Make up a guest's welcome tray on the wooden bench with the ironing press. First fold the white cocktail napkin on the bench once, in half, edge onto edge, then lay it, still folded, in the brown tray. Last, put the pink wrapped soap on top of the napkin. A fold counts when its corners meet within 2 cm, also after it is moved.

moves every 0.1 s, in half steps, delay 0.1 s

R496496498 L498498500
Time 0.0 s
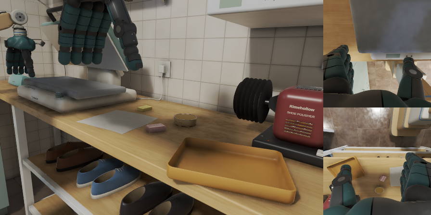C514 R469501369500600500425500566156t500404681i543593684m514593684r486593684l457593684e437435292 L320528544500600500576500435157t500597680i543407683m514407683r486407683l457407683e264487487

R496496500500498500500
R496498502500496498500
R495500508500490498500t500506500i500494500m500494500r500494500l500494500 L496496498
R495504516500484498500t500511500i500489500m500489500r500489500l500489500
R494506524502478496500t500511500i500489500m500489500r500489500l500489500 L496498500
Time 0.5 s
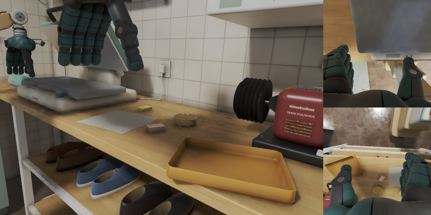C514 R469502371500600500420501560152t500409681i543587684m514587684r486587684l457587684e437441294 L320528544500600500576500435157t500597680i543407683m514407683r486407683l457407683e264487487

R494510532502474496500t500510499i500489500m500489500r500489500l500489500
R493512536502468496500t500509499i500489500m500489500r500489500l500489500
R493514540502464496500t500510499i500490499m500490499r500490499l500490499
R493514540500464494500t500510499i500490499m500490499r500490499l500490499
R491514541500464494500t500510500i500489500m500489500r500489500l500489500
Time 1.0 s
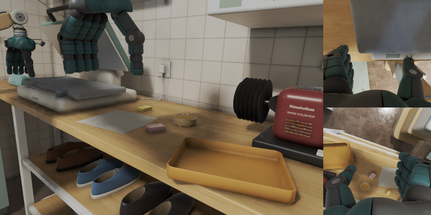C514 R468506381503600502406503533120t500424681i543570683m514570683r486570683l457570683e437461304 L320528544500600500576500435157t500597680i543407683m514407683r486407683l457407683e264487487

R491514541502464494500t500511500i500488500m500488500r500488500l500488500
R493514540502464496500t500511500i500488500m500488500r500488500l500488500
R495514540502464496500t500511500i500488500m500488500r500488500l500488500
R495514542502464494500t500511500i500489500m500489500r500489500l500489500
R493516542502462494500t500511500i500495500m500495500r500495500l500495500
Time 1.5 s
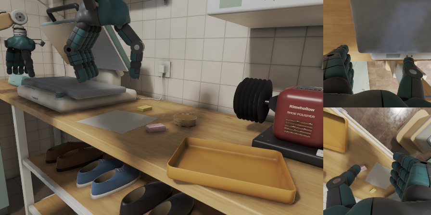C514 R467511392505600505400505502092t500436681i543554684m514554684r486554684l457554684e435473315 L320528544500600500576500435157t500597680i543407683m514407683r486407683l457407683e263487487

R493516542502462494500t500500499i500499500m500499500r500499500l500499500
R495516540502464494500t500506500i500497500m500497500r500497500l500497500
R495514540502464494500t500502500i500498500m500498500r500498500l500498500
R495514542502464496500t500505500
R495516542502464496500t500505500
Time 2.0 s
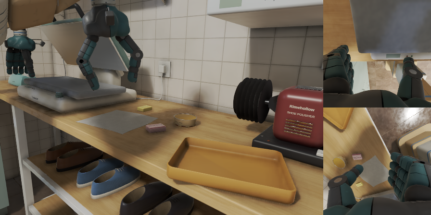C514 R466516404507599509406510467080t500443681i543549684m514549684r486549684l457549684e430485328 L320528544500600500576500435157t500597680i543407683m514407683r486407683l457407683e263487487

R495516540502464494500i500498500m500498500r500498500l500498500
R495514540502464494500t500512499i500494500m500494500r500494500l500494500
R493514540502464494500t500502500i500499500m500499500r500499500l500499500
R495516540502462494500i500502500m500502500r500502500l500502500
R495516540502462494500i500503500m500503500r500503500l500503500
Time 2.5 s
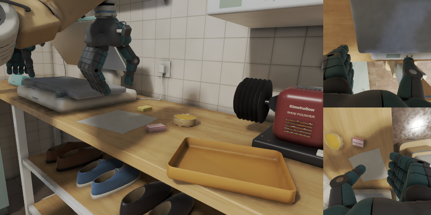C514 R464521415507599513424514437070t500451680i543546684m514546684r486546684l457546684e425492340 L320528544500600500576500435157t500597680i543407683m514407683r486407683l457407683e263487487

R495514540502464496500
R495514540502464496500
R497516540502464494500
R495516540502464494500
R495514540502462494500
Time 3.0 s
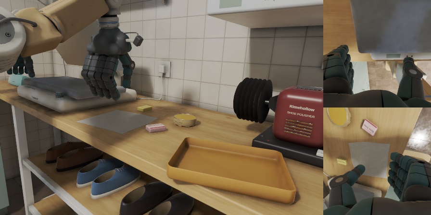C514 R464526427506598517451518415074t500449680i543548684m514548684r486548684l457548684e420496350 L320528544500600500576500435157t500597680i543407683m514407683r486407683l457407683e263487487

R497514538502464496500
R495514536502468496500
R496512530502472496500
R498508524502478496500
R499504516502484498500
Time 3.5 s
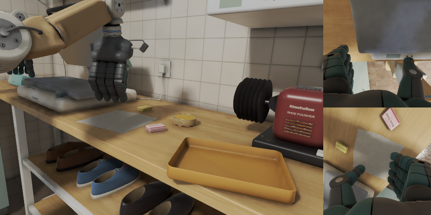C514 R463531438503598520482520404074t500449680i543549684m514549684r486549684l457549684e417497360 L320528544500600500576500435157t500597680i543407683m514407683r486407683l457407683e263487487

R497502508502490498500
R500500502
R500498500500498500500
R500496498500500500500
hold
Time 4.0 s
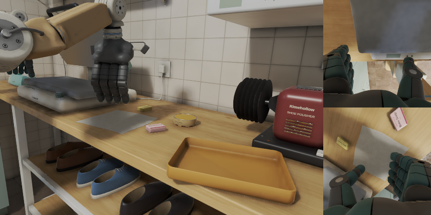C514 R463532440502598520487521403074t500449680i543549684m514549684r486549684l457549684e417497362 L319528544500600500576500435157t500597680i543407683m514407683r486407683l457407683e263487487

hold
hold
hold
R500494494
hold
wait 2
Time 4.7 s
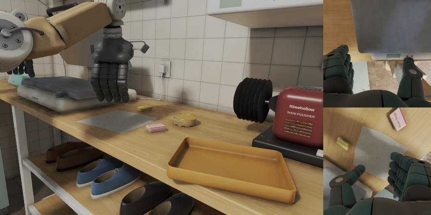C514 R463531439503598521487521403074t500449680i543549684m514549684r486549684l457549684e417497361 L319528544500600500576500435157t500597680i543407683m514407683r486407683l457407683e263487487

R498504502502498500500
R493514510504498500500
R488530523506496498500
R485542535510494499500
R485552541512494499500
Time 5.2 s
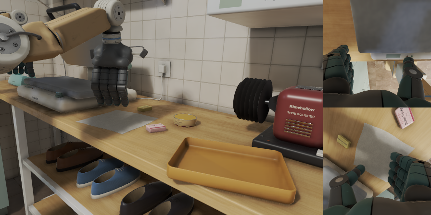C514 R461538445502597525490525404074t500449680i543549684m514549684r486549684l457549684e413499363 L319528544500600500576500435157t500597680i543407683m514407683r486407683l457407683e263487487

R485554539512494497500
R486550531510496497500
R490542519508496499500
R495532510
R498526500
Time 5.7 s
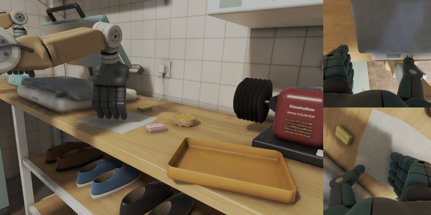C514 R458551453502595532494532405074t500449680i543549684m514549684r486549684l457549684e407502365 L319528544500600500576500435157t500597680i543407683m514407683r486407683l457407683e263487487

R498518498
R498514496
hold
hold
R497514492502504500500
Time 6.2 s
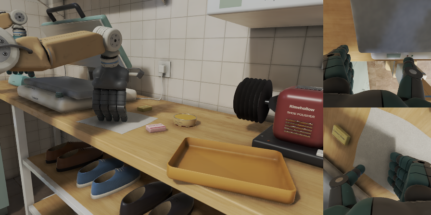C514 R458552453502595531494531405073t500449680i543548683m514548683r486548683l457548683e406502366 L319528544500600500576500435157t500597680i543407683m514407683r486407683l457407683e264487487

R495512484504506500500m500502500l500502500
R490512471506510500500
R487510461504512500500m500504500
R484508453504516500500m500505501l500505501
R486508451504516500500
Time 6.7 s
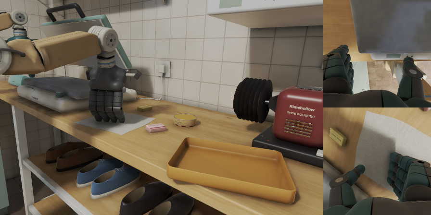C514 R457552448505595532487532406071t500449680i543546683m514546683r486546683l457546683e404504362 L319528544500600500576500435157t500597680i543407683m514407683r486407683l457407683e264487487

R486506451504516500500m500506501l500506501
R488506453504516500500
R487506455502516500500m500506501l500506501
R489506459502514500500m500506501
R491506467502510500500m500507501l500507501
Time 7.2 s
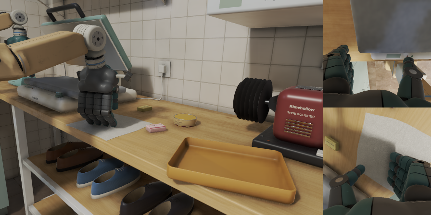C514 R453552437511594534473535410073t500449680i543547684m514547684r486547684l457547684e397508350 L319528544500600500576500435157t500597680i543407683m514407683r486407683l457407683e264487487

R494506473502508500500m500507500
Rl500507500
hold
R499508492m500507500
hold
Ri500501500
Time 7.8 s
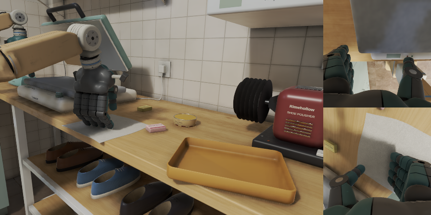C514 R452552435512593534470536412074t500449680i543548683m514548683r486548683l457548683e395509347 L319528544500600500576500435157t500597680i543407683m514407683r486407683l457407683e264487487

R497508490
R497508488500502500500
R495508486500504500500l500507500
R495506486
R495500488500504502500
R497492490
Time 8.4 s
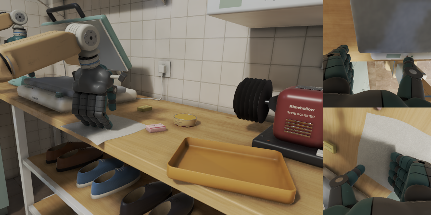C514 R452552433512594533468535412074t500449680i543549683m514549683r486549683l457549683e395509347 L319528544500600500576500435157t500597680i543407683m514407683r486407683l457407683e264487487

R493478485504504500500i500499500l500503500
R488468475506510500500m500501500l500499500
R476476454508520505500m500499500l500498500
R467490437510528507500m500498500
R462500427510532507500
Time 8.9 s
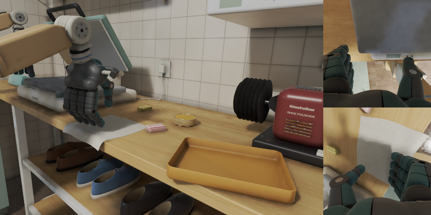C514 R448547426514593535457538418076t500449680i543550684m514550684r486550684l457550684e392510340 L319528544500600500576500435157t500597680i543407683m514407683r486407683l457407683e263487487

R462506427510532507500l500499500
R468516441508526507500
R479526458506518506500
R490538477504510504500
R497546490
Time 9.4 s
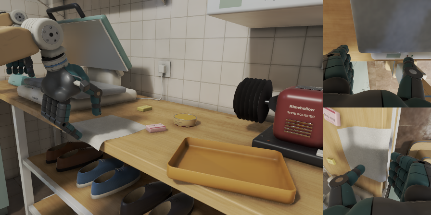C514 R440552411518591538437540433075t500449680i543549684m514549684r486549684l457549684e379510322 L319528544500600500576500435157t500597680i543407683m514407683r486407683l457407683e264487487

R498538496500502500500
R500526498
hold
hold
hold
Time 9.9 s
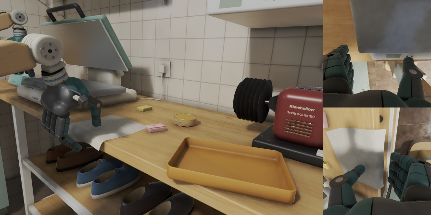C514 R439560411518591538436540434075t500449680i543549684m514549684r486549684l457549684e375510322 L320528544500600500576500435157t500597680i543407683m514407683r486407683l457407683e264487487

R500498498
hold
hold
R500498498
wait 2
R498500498504500496500
R496504498509500493500
R492506495515502487500
R494508496517504483500
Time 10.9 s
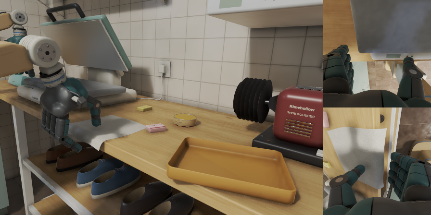C514 R439560411521588542438545436075t500449680i543549684m514549684r486549684l457549684e369510320 L320528544500600500576500435157t500597680i543407683m514407683r486407683l457407683e264487487

R500506502515504485500
R507504511513502491500
R515502519
R521500520502500498500t500503500i500497500m500497500r500497500l500497500
R517496515t500501500i500499500m500499500r500499500l500499500
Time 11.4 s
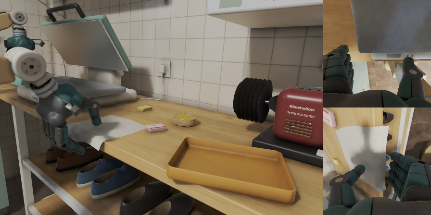C514 R440562414530581550441557443075t500449680i543549684m514549684r486549684l457549684e364510320 L319528544500600500576500435157t500597680i543407683m514407683r486407683l457407683e264487487

R510494507498500500500t500505500i500498500m500498500r500498500l500498500
R502494500498500502500i500495500m500495500r500495500l500495500
R498492496498500504500t500505500
R498492494496500504500t500505500i500495500m500495500r500495500l500495500
R500492496496500504500t500505500i500495500m500495500r500495500l500495500
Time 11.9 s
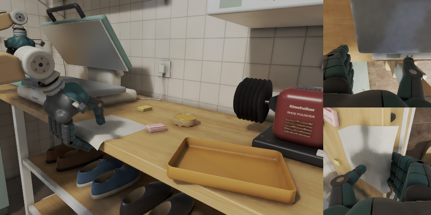C514 R442561416529582549441556442066t500453681i543545684m514545684r486545684l457545684e367511322 L319528544500600500576500435157t500597680i543407683m514407683r486407683l457407683e264487487

R498494496496498504500t500505500i500495500m500495500r500495500l500495500
R498494496496498504500t500505500i500495500m500495500r500495500l500495500
R498492494496500504500t500505500i500495500m500495500r500495500l500495500
R498492494498500504500t500505500i500494500m500494500r500494500l500494500
R498492496498498504500t500505500i500494500m500494500r500494500l500494500
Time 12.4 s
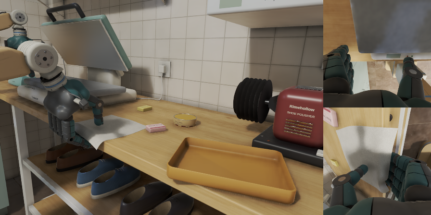C514 R442560415526585545439551439052t500459681i543537684m514537684r486537684l457537684e370511323 L319528544500600500576500435157t500597680i543407683m514407683r486407683l457407683e264487487

R498494496496498504500t500506500i500494500m500494500r500494500l500494500
R498494496496500504500t500506500i500494500m500494500r500494500l500494500
R498494494496500504500t500506500
R498492494496500504500t500502500i500499500m500499500r500499500l500499500
R498494496496500504500t500505498i500497499m500497499r500497499l500497499
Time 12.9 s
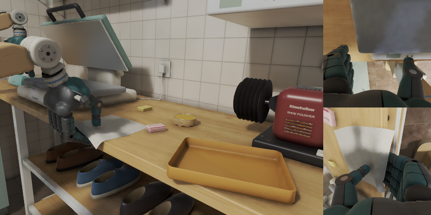C514 R441559415523588543438547437038t500465681i543530684m514530684r486530684l457530684e373511323 L319528544500600500576500435157t500597680i543407683m514407683r486407683l457407683e264487487

R498496496498498504500t500506498i500497499m500497499r500497499l500497499
R498496494498498504500i500497499m500497499r500497499l500497499
R498496494496500504500t500503500i500496500m500496500r500496500l500496500
R496498494496500504500t500502501
R496500494t500502502i500497501m500497501r500497501l500497501
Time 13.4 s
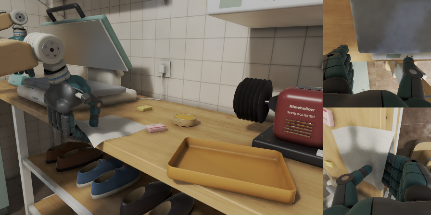C514 R441558414519590539437542435028t500471679i543525683m514525683r486525683l457525683e376511324 L319528544500600500576500435157t500597680i543407683m514407683r486407683l457407683e264487487

R498502494498500502500t500503501i500496501m500496501r500496501l500496501
R497502492t500504500i500496500m500496500r500496500l500496500
Rt500505500i500495500m500495500r500495500l500495500
R496498494t500505500i500494500m500494500r500494500l500494500
R496496494t500505500
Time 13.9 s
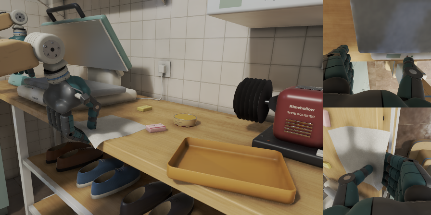C514 R440559413518591538437540434018t500475680i543519684m514519684r486519684l457519684e375511324 L319528544500600500576500435157t500597680i543407683m514407683r486407683l457407683e264487487

R497496492t500505500i500495500m500495500r500495500l500495500
R497496492t500505500i500494500m500494500r500494500l500494500
R496496494t500505500i500494500m500494500r500494500l500494500
R498494494t500505500i500494500m500494500r500494500l500494500
R498496496t500505500i500494500m500494500r500494500l500494500
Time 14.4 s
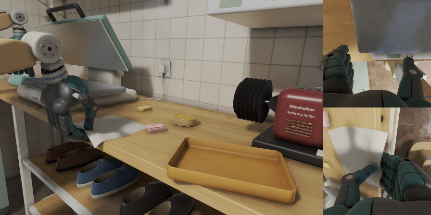C514 R439558412518591538437540434005t500481680i543512684m514512684r486512684l457512684e374510323 L319528544500600500576500435157t500597680i543407683m514407683r486407683l457407683e264487487

R498496496t500505500i500494500m500494500r500494500l500494500
Rt500505500i500499500m500499500r500495500l500495500
Rt500505500
Rt500503500
Rt500504498i500496498m500496498r500496498l500496498
Rt500506497i500495498m500495498r500495498l500495498
hold
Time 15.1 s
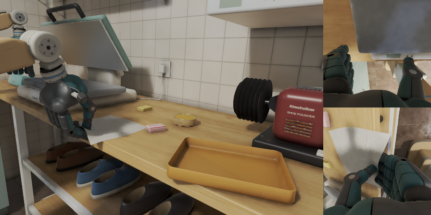C514 R439558411518591538436540434000t500485681i543507684m514507684r486507684l457506684e374510322 L319528544500600500576500435157t500597680i543407683m514407683r486407683l457407683e264487487

hold
hold
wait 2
R504492502498498502500
R506482504496498502500
R511468511494498504500
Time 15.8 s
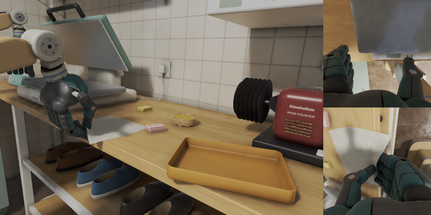C514 R439556411517592536436539433000t500485681i543506684m514506684r486506684l457506684e376510323 L319528544500600500576500435157t500597680i543407683m514407683r486407683l457407683e264487487

R517460517489498507500
R522454524487498507500
R524456526485498507500
R526460528483498507500t500507497
R530466532483498507500t500508497i500495498m500495498r500495498l500495498
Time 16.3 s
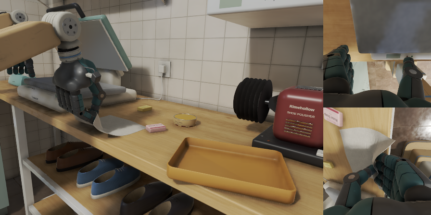C514 R445546418511596525435526429000t500485681i543506684m514506684r486506684l457506684e392509337 L320528544500600500576500435157t500597680i543407683m514407683r486407683l457407683e264487487

R533474539485498507500
R537484543485498507500t500509496
R539494543487498509500t500510496i500495498m500495498r500495498l500495498
R537504541489500509500
R535516537489500507500
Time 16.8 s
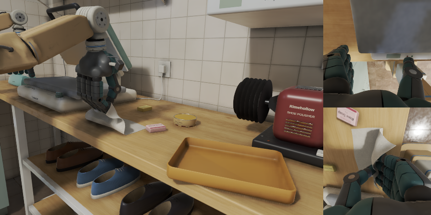C514 R455543429503599512434511425000t500485680i543505684m514505684r486505684l457505684e407503356 L320528544500600500576500435157t500597680i543407683m514407683r486407683l457407683e263487487

R532522533489498507500
R526526528489498507500
R520528522492500505500
R515526515496500502500
R511522509
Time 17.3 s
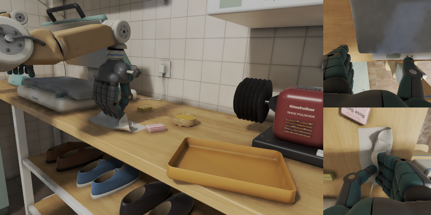C514 R462551437496600503435500424000t500485680i543505684m514505684r486505684l457505684e413497369 L320528544500600500576500435157t500597680i543407683m514407683r486407683l457407683e263487487

R508514505500500500500
R504508502
hold
hold
hold
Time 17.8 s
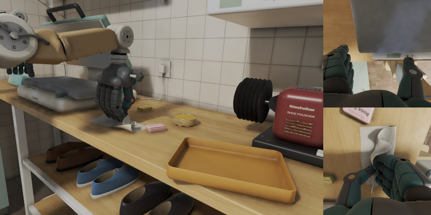C514 R463553439496600503435500424000t500485680i543505684m514505684r486505684l457505684e414496371 L319528544500600500576500435157t500597680i543407683m514407683r486407683l457407683e263487487

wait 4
R500504496
Rt500505497i500500499m500500499r500500499l500500499
R502504498502500498500t500496499i500510500m500511500r500511500l500510500
R504504498504500498500t500488500i500516500m500518500r500511499l500516500
R504502498504500498500t500486501i500517500m500518500r500513500l500517500
R504498498r500511500
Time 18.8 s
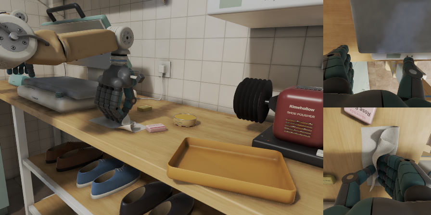C514 R464554439498600505435502424015t500478680i543518684m514518684r486518684l457518684e414496371 L320528544500600500576500435157t500597680i543407683m514407683r486407683l457407683e263487487

R504496498502500498500t500494500m500506500
R502498498
R500498498502500500500
hold
hold
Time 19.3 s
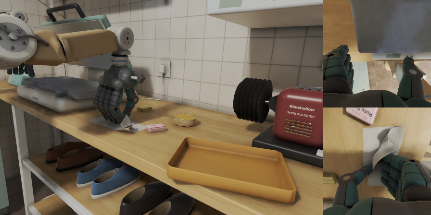C514 R464554439498600506435503424026t500473680i543524684m514524684r486524684l457524684e414497370 L319528544500600500576500435157t500597680i543407683m514407683r486407683l457407683e263487487

hold
hold
hold
R500496496
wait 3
R502496496t500499500i500501500m500501500r500501500l500501500
R508496495502500498500
R516496495502500496500
R520496496502500494500t500497500i500503500m500503500r500503500l500503500
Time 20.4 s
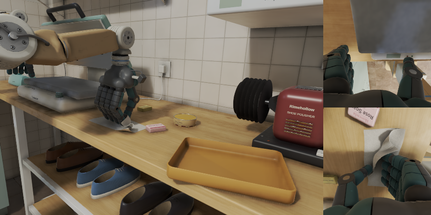C514 R466554439500600507435505424028t500472680i543525684m514525684r486525684l457525684e414496369 L319528544500600500576500435157t500597680i543407683m514407683r486407683l457407683e263487487

R524494498502500494500t500496500i500504500m500504500r500504500l500504500
R528494502502500494500
R532494506502500494500
R531496510502502494500
R531496510502502494500
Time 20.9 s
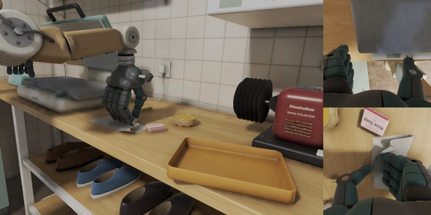C514 R474553441505600508435509425035t500468680i543529684m514529684r486529684l457529684e418494371 L320528544500600500576500435157t500597680i543407683m514407683r486407683l457407683e263487487

R529496510502500494500
R527496508502500494500
R524496506
R518496503502500496500
R510496503
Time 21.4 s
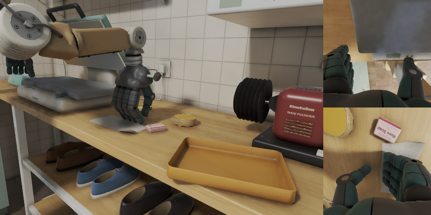C514 R482553444508599510435513425035t500468680i543529684m514529684r486529684l457529684e421490374 L320528544500600500576500435157t500597680i543407683m514407683r486407683l457407683e263487487

R504496500
hold
hold
hold
R494490498502496498500t500495500i500505500m500505500r500505500l500505500
R490482497504492496500t500489500i500511500m500511500r500511500l500511500
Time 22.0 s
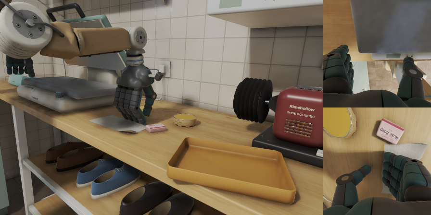C514 R482552444509599511436514424037t500467680i543530684m514530684r486530684l457530684e421490374 L320528544500600500576500435157t500597680i543407683m514407683r486407683l457407683e263487487

R484476499506488496500t500484500i500515500m500515500r500515500l500515500
R480474498508484495500t500486500i500513500m500513500r500513500l500513500
R478478498508482495500
R474488498508482497500
R474492498510482497500
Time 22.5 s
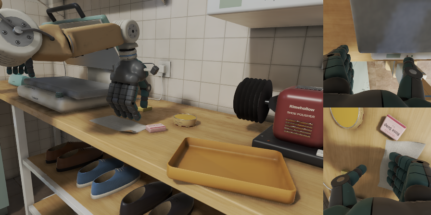C514 R477548445512598518447522418067t500453681i543545684m514545684r486545684l457545684e418494369 L319528544500600500576500435157t500597680i543407683m514407683r486407683l457407683e263487487

R472494498510480495500
R472494498508480495500
R470494498508482497500
R474496498508484497500
R478502496508486497500
